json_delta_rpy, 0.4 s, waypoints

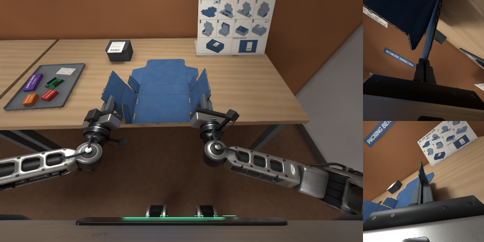R 467 -85 116, 100 3 0, 3 -94 -35, 2. L 461 255 113, 100 2 0, -2 93 -35, 2. Base. Head 0 55. Camera 112 0 479, 57 0 -82, 0 -100 0

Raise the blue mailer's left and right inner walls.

{"right": {"position": {"x": 2.2, "y": -20.0, "z": -2.7}, "rotation": {"roll": 9.5, "pitch": 0.3, "yaw": -0.2}, "grip": 0.36}, "left": {"position": {"x": 0.0, "y": 24.9, "z": -2.3}, "rotation": {"roll": -9.3, "pitch": -0.1, "yaw": 0.0}, "grip": 0.36}, "head": {"pan": 0.0, "tilt": -0.1}}
